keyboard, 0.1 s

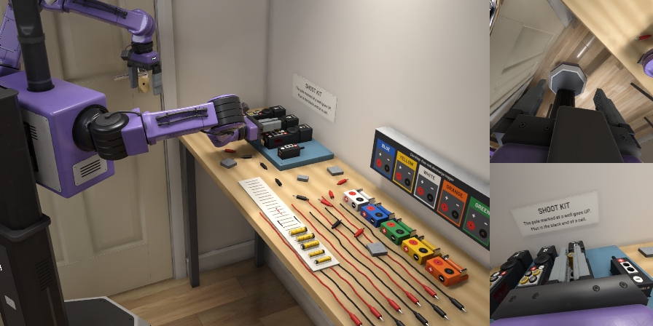R 116 724 1618, 90 2 43, 43 0 -90, 13. L -321 596 1614, 0 100 0, 81 0 -58, 94. Base. Camera 823, 1 48 88, 100 -1 0

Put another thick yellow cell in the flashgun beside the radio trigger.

R> f2 x13
